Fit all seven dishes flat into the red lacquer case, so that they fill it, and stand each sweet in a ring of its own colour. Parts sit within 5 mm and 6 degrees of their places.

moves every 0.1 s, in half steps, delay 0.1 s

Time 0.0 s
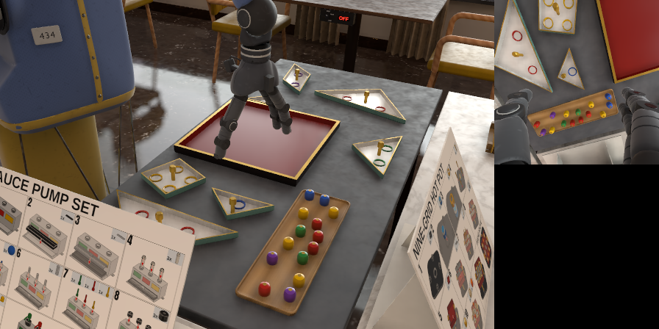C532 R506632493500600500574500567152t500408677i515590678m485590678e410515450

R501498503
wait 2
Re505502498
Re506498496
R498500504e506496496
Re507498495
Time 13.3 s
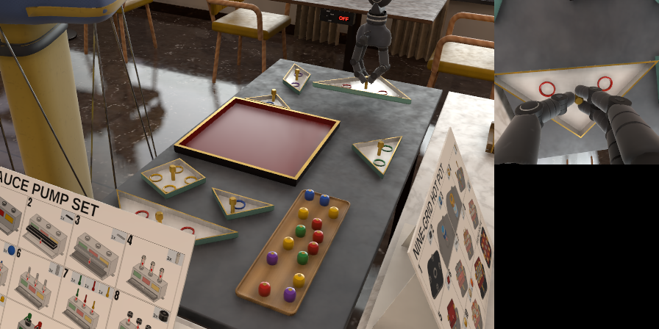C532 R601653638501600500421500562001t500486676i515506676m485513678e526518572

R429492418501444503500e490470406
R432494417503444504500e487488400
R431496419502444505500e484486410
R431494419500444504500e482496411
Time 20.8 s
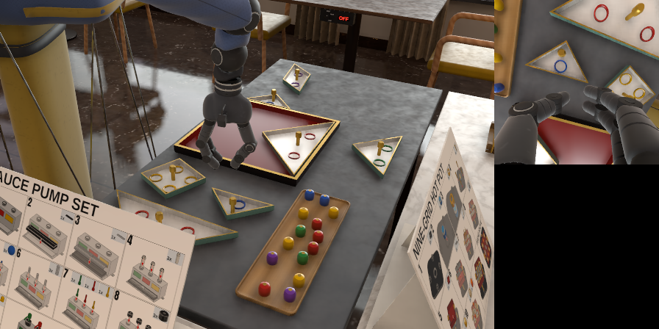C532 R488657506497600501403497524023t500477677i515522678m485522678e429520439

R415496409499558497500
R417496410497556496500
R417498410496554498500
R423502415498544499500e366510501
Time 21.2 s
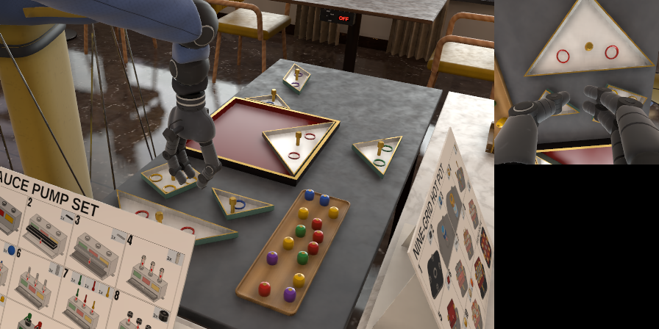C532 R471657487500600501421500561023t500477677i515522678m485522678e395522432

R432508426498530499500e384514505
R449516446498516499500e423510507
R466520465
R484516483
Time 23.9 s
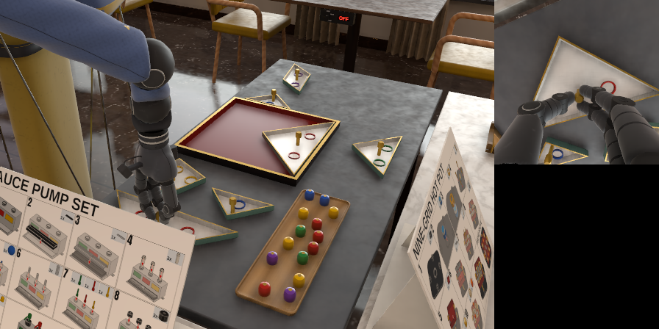C532 R456670472500600500434500575004t500486678i515514679m485510679e374524433

Rt500512495i500492497m500495497
R498498504500500500500t500515494i500489497m500493496
R498498504
Rt500514494
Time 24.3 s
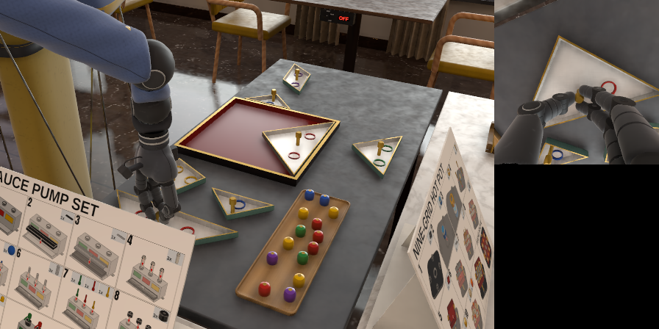C532 R456670472500600500434500575001t500487677i515513678m485509678e376523432

Ri500490496
hold
R498490504
R498480504
R499458502
R500434504
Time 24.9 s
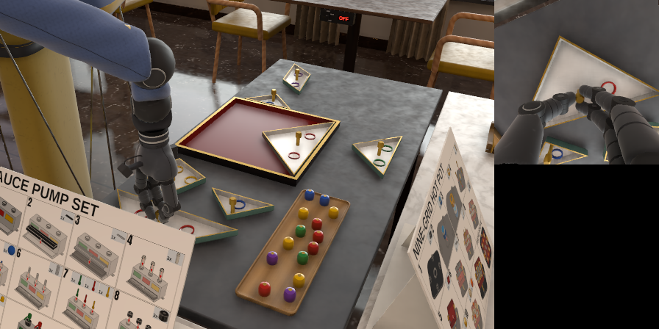C532 R456669473500600500434500575001t500488677i515513678m485509677e375523433

R510418525
R524414550502500501500
R545438580
R557470602501500503500
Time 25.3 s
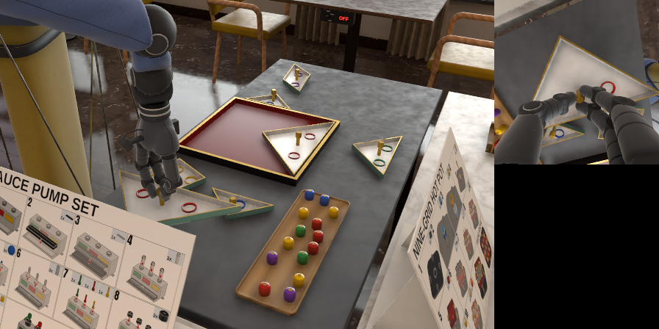C532 R458654477501600500434500575001t500488677i515514679m485509677e371522433

R562492613501498503500
R563496616503498504500
R561496617e643504513
R559494616e645502522
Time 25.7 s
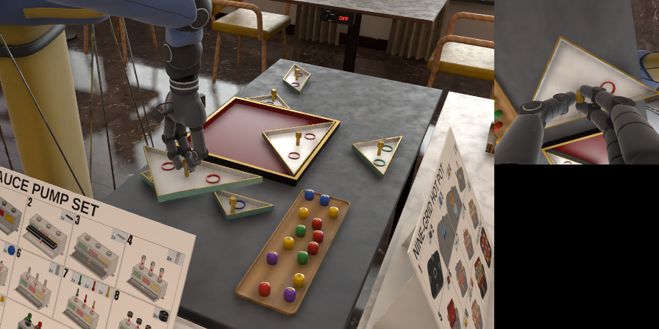C532 R471651499499600501434499575001t500488677i515514679m485509677e398524433

R559494616503500499500e638498528
R558494613
R560494614504500502500
R560496614
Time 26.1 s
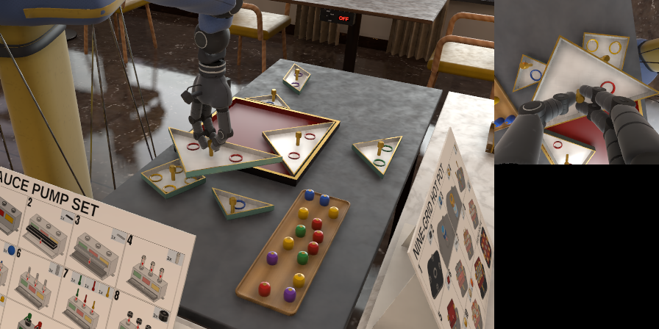C532 R484651523499600502434498575001t500488677i515514679m485509677e430524439

R558496613e624508556
R560494614503498499500e619506565
R560494614504498500500e612504571
R558494613e606504574
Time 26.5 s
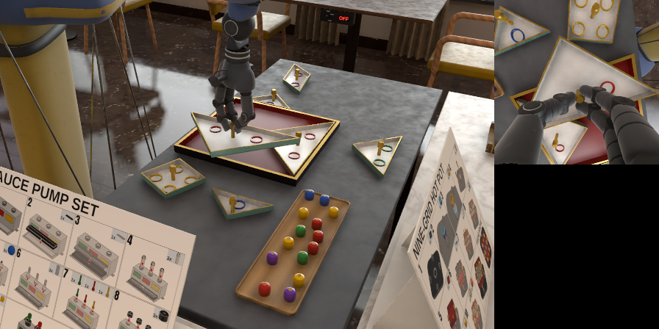C532 R497651546498600503434496575001t500488677i515514679m485509677e459526453

R559494611
R558494613502500501500
R559496611504500502500
R561496612e579510584
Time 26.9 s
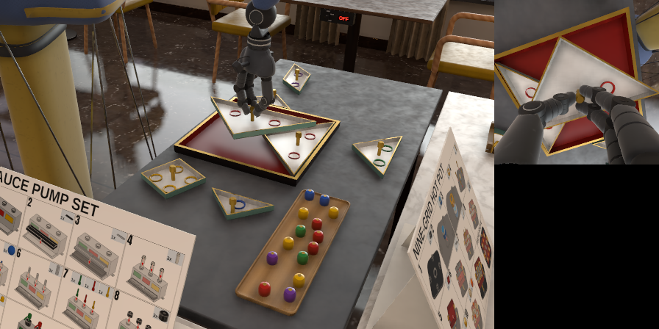C532 R510651570497600504433495574001t500488677i515514679m485509677e482527471

R559498611503500499500e577504589
R557500611
R544516591
R533530565
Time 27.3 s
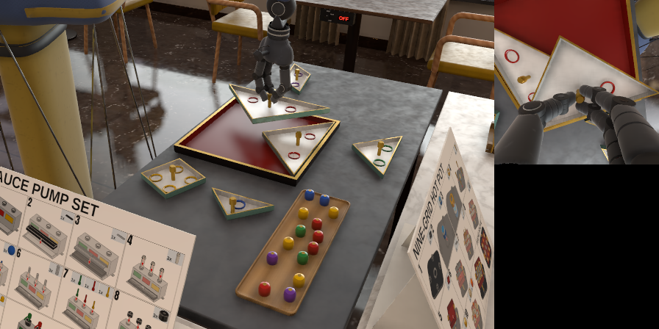C532 R523652593496600506433493574001t500488677i515514679m485509677e500529492

R517536533
R504530511
R496518498
R498506499
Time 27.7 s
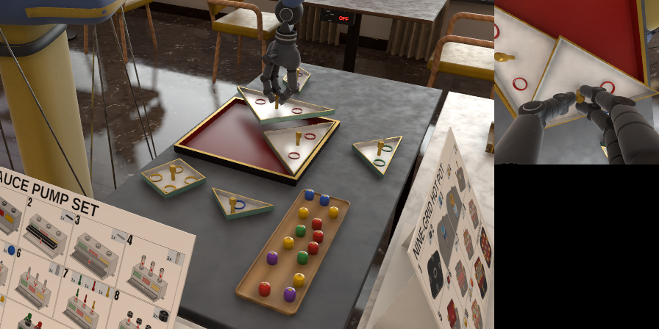C532 R528659602496600506433493574001t500488677i515514679m485509677e505535500

R499500502
hold
hold
R497496501
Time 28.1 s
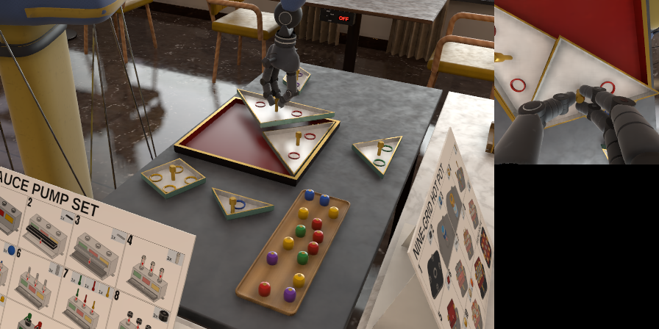C532 R528661602496600506433493574001t500488677i515514679m485509677e505536500

hold
hold
hold
hold
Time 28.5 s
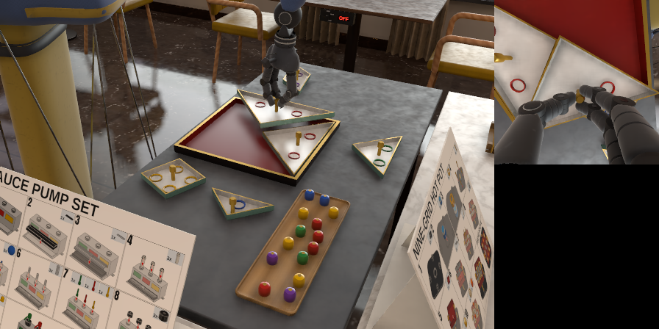C532 R528661602497600506433493574001t500488677i515514679m485509677e505536500

hold
R496496503
hold
hold
R497496501
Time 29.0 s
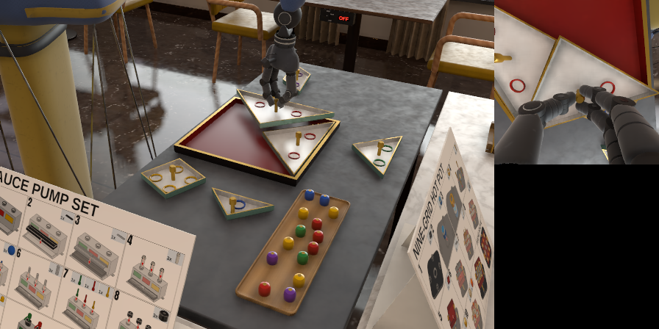C532 R527661602497600506433493574001t500488677i515514679m485509677e505536500

hold
hold
R498496504497498501500
R500500504495496502500
R503502504495498502500
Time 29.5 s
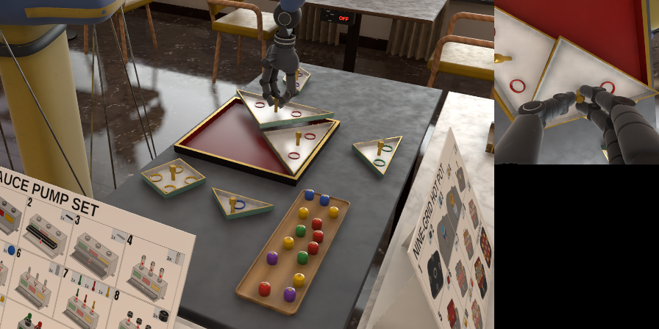C532 R527661602496600506433493574001t500488677i515514679m485509677e505536501

R501504503495498502500
R499508502
R498510504e502506505
R499510502e501504503
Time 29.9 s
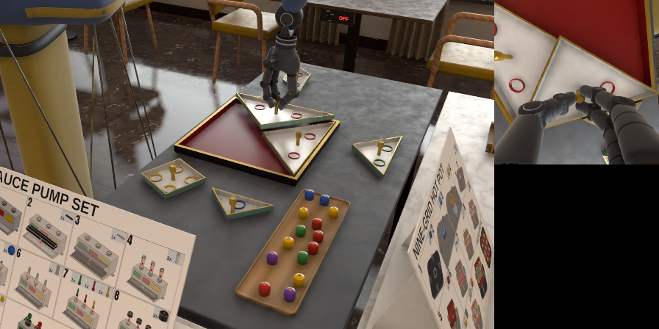C532 R528663602495600502432495573001t500488677i515514679m485509677e507537504

R499512502
R498512499
R500506500
R500502500
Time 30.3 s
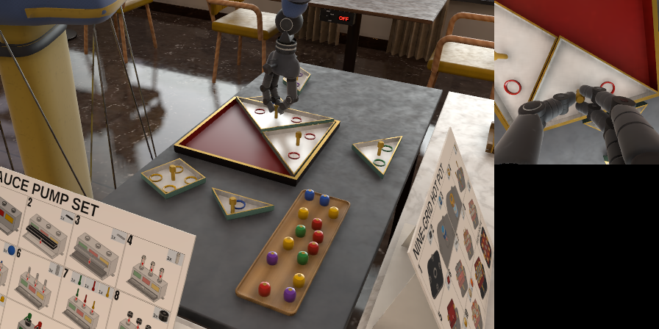C532 R528666602495600502432495573001t500488677i515514679m485509677e507538505

R500502500
R500500500
R499498502
hold
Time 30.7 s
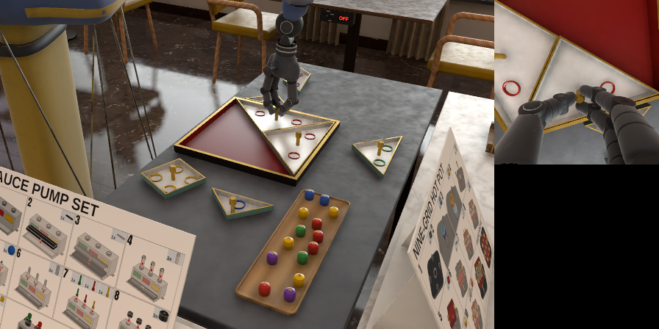C532 R528668602495600502432495573001t500488677i515514679m485509677e507539505

hold
R499496502
hold
R499498502t500510496i500492497m500495498
Rt500503499i500497499m500498499
Rt500499500i500501500m500501500
Rt500498500i500502500m500502500
Rt500497500i500503500m500503500
Rt500496500i500504500m500505500
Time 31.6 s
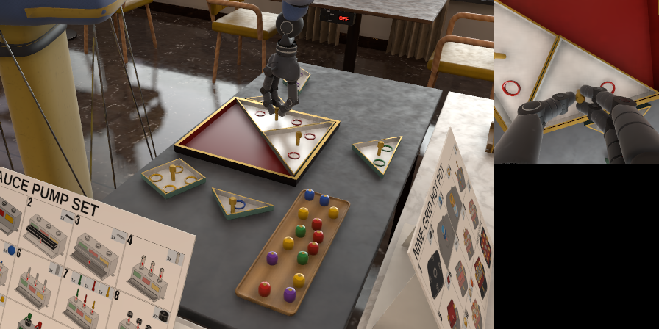C532 R528668602495600502432495573004t500487677i515516679m485510678e507539505

Rt500492499i500507499m500510500
Ri500507499m500511501
Rt500496500i500503500m500507501
Ri500498500m500502500
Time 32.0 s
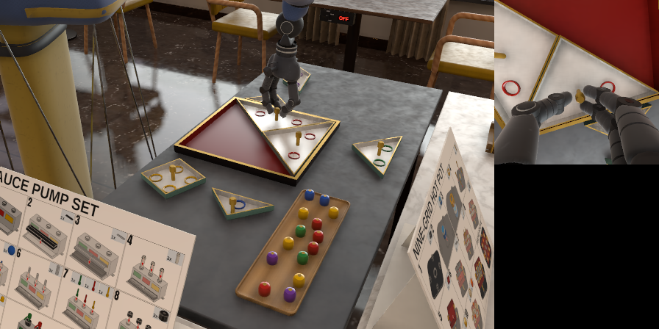C532 R528668602495600502432495573018t500480676i515522678m485519678e507539505

Rm500499500
hold
hold
hold
R499480502t500498500i500502500m500502500
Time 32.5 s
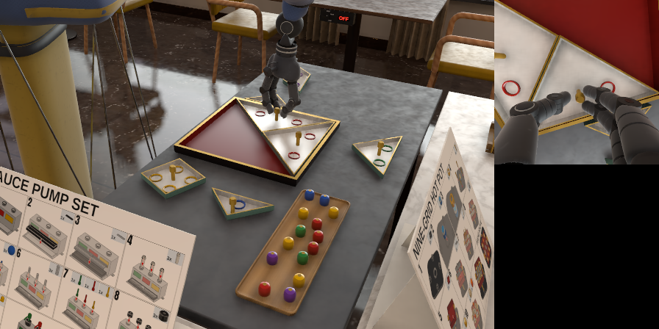C532 R528668602495600502432495573020t500478677i515520678m485521678e507539505

R498462508500498500500
R498448532499488497500
R494444562499474497500
R494460598497458496500e546472587
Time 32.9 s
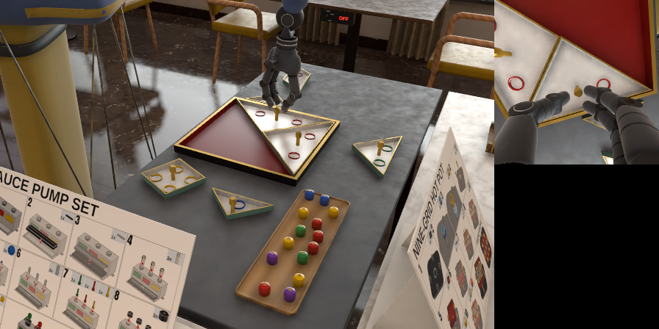C532 R528662604496600502429495570023t500476677i515522678m485522678e508536506

R494482620498450495500e552486617
R494498626498446495500e547496621
R494502617500450496500e536504612
R495512591500470496500e525508586
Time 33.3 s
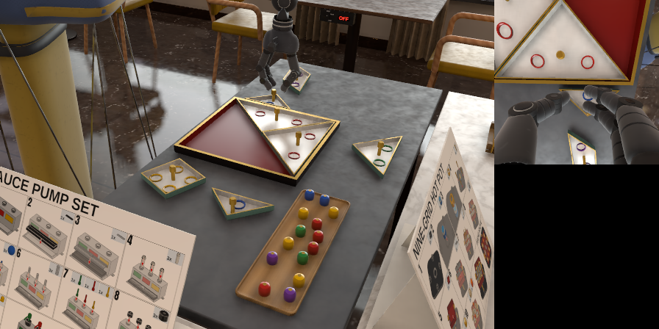C532 R528657627498600500410499543023t500476677i515522678m485522678e518532528

R495516564501486498500e514520563
R497518534e505520527
R497514516
R497508505
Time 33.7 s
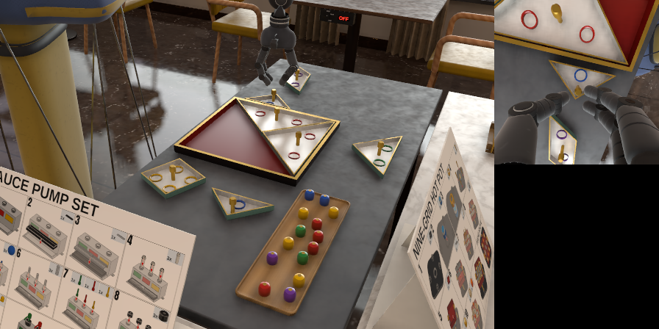C532 R527660641499600500404499529024t500476677i515522678m485522678e522534542

R498504504
hold
hold
R499498502
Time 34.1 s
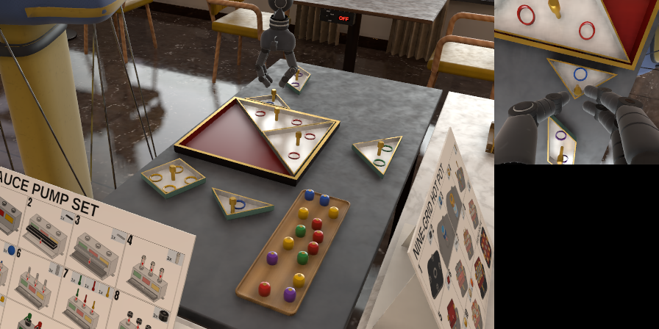C532 R527662642500600500404500529024t500476677i515522678m485522678e522535543

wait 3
R499504502t500506500i500495500m500495500
R499512502
R499522502t500506500i500495500m500495500
R499526502t500506500i500495500m500495500
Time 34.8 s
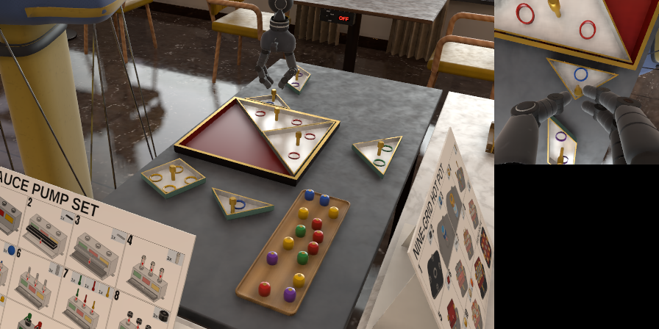C532 R527663642500600500404500529016t500481677i515519678m485519678e522536543

R499526502t500506500i500495500m500495500
R498522504t500506500i500495500m500495500
R496514503t500501500i500499500m500495500
R496508503i500500499m500495500
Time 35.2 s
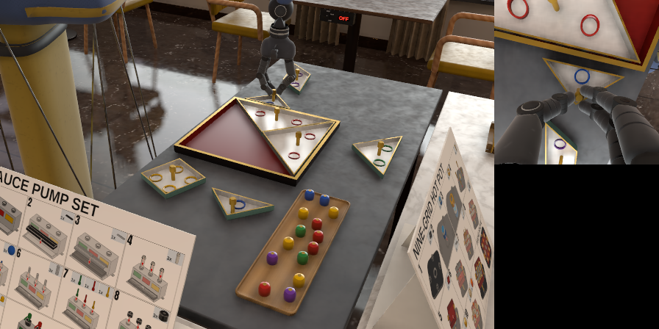C532 R528669642499600500404499529005t500486677i515515679m485514678e522540544

Rm500494500
Rt500505498i500497499m500499499
Rt500509497i500494499m500498498
Rt500510496i500493498m500497497
Rm500496498
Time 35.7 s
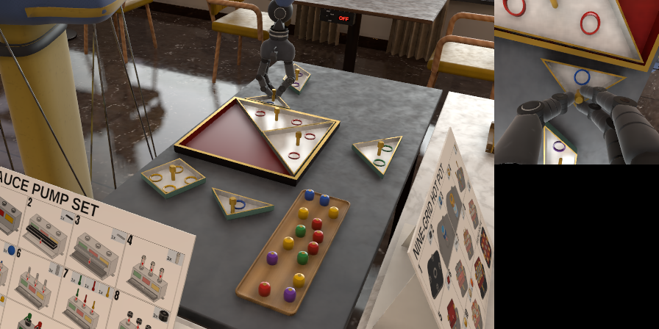C532 R527670642500600500404500529003t500487677i515514678m485511678e521541544

Rm500495498
R499496502i500492498
R499490502
R499480502i500492497
R499458502t500509496
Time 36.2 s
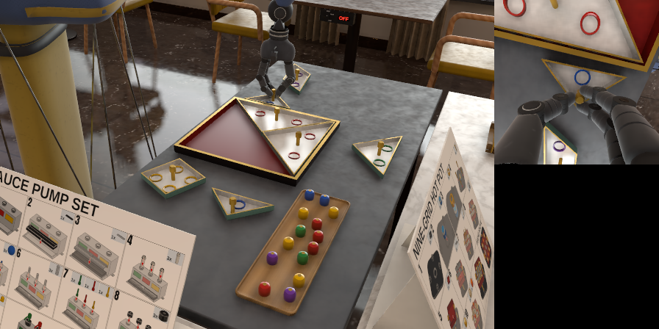C532 R528670642499600500404500529002t500488677i515514679m485510678e521541544

R499436497
R497422474i500491496m500495498e499444466
R494422444498500504500t500510496m500494498
R493446410497500505500i500490496
